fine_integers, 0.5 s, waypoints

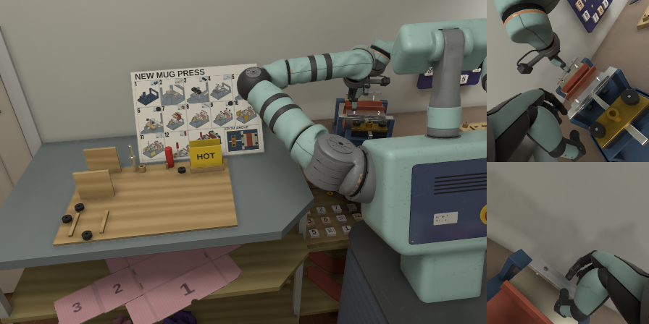R 684 -70 133, -2 4 -100, 96 -26 -3, 9, tips 13 24 90, 16 53 93, 5 38 53. L 498 43 174, 0 0 -100, -96 28 0, 19, tips 14 -18 91, 14 -61 91, 5 -36 62. Base. Camera -549 490 688, 84 -8 -54, -11 -99 -3
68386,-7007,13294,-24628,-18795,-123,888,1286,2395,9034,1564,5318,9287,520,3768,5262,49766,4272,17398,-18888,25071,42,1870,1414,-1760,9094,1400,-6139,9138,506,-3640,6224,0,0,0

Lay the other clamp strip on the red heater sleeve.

68195,-6720,13071,-25126,-18071,-747,0,1328,3033,8677,1668,4398,8869,520,3770,5253,49774,4297,17377,-18898,25081,39,1875,1411,-1770,9093,1406,-6123,9133,507,-3641,6236,5,10,-1
